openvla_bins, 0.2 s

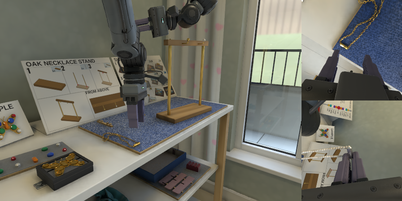R -68 -248 708, -96 23 -13, -19 -94 -26, 9. L -44 66 668, 4 98 18, 26 -18 95, 54. Base. Camera 1108, 0 -97 -24

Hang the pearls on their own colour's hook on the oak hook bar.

124 111 121 128 121 133 0 127 136 123 135 154 136 146 128 128 128
